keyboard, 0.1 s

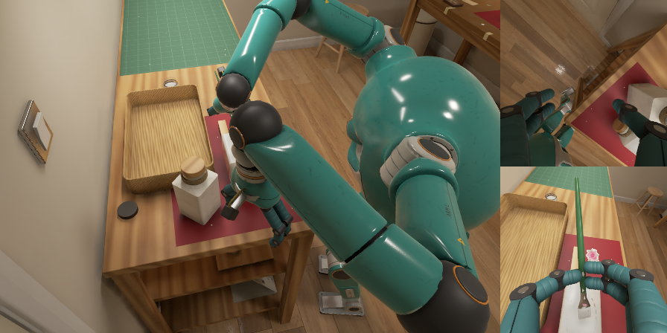R -59 566 745, -10 71 70, 93 -18 32, 2, tips 0 -11 130, 12 8 130, -12 8 130. L 9 525 340, 0 100 0, -80 0 59, 85, tips 0 52 145, 12 -50 146, -12 -51 147. Base. Camera 1542, 0 74 68, 100 0 0

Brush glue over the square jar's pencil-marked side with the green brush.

R> s1 x1
